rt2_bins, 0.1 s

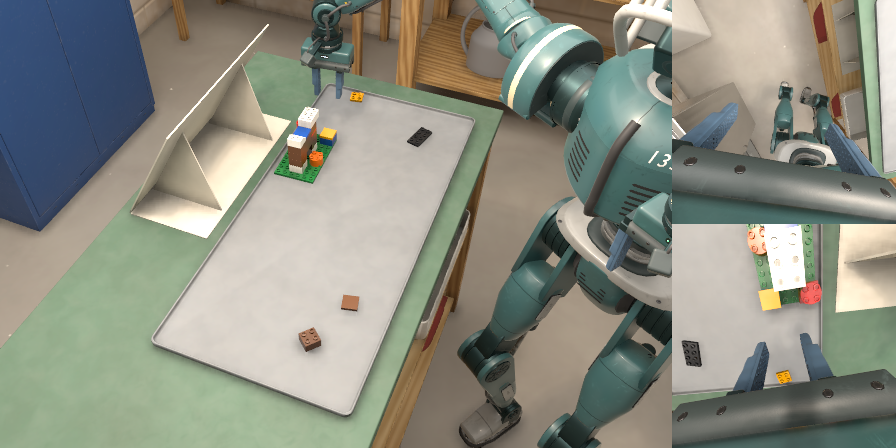R 194 -694 123, 1 1 -100, 64 -77 -1, 40. L 296 192 404, 0 0 -100, 0 -100 0, 110. Base. Camera 908 391 1089, -38 -56 -74, -83 56 0

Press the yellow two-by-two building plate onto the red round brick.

0 113 121 120 128 128 131 161 128 128 128 128 128 128 0 128 128 128
